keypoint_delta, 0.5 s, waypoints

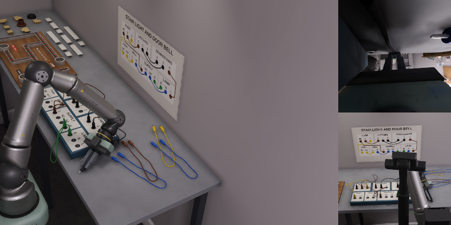R -232 1152 1178, -46 54 -71, 84 0 -54, 11. Base. Camera 1168, 5 59 80, 100 -9 0

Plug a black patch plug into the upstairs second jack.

R501452493507519512486519522 B500500500
